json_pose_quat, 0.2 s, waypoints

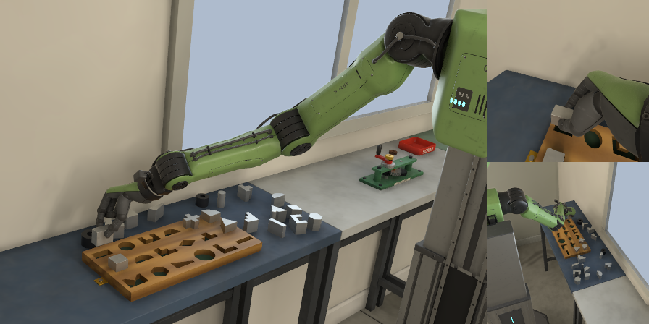R 503 -596 91, 45 -1 -89, 0 -100 2, 8, tips 16 30 124, 16 62 125, 7 45 63, -10 44 56. Camera 1181 476 786, -67 -65 -37, -73 68 12
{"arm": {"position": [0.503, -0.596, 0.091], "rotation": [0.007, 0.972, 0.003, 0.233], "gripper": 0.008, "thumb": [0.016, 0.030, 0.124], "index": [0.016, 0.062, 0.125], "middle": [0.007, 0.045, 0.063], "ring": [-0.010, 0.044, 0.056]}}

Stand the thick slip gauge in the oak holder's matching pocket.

{"arm": {"position": [0.500, -0.599, 0.078], "rotation": [-0.001, 0.972, -0.003, 0.235], "gripper": 0.000, "thumb": [0.018, 0.048, 0.119], "index": [0.018, 0.046, 0.119]}}
